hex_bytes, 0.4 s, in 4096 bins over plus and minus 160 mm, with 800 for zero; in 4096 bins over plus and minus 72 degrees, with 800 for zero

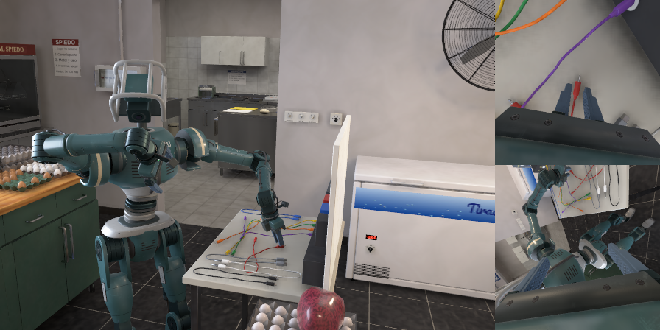R -256 360 1317, 18 62 76, -18 78 -60, 110. L 149 739 1670, 31 94 16, 43 1 -90, 22. Base. Camera 771, 1 24 97, 100 -2 0

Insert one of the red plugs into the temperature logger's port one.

8008008008008008000007CD7FF876800800800CC2800800800
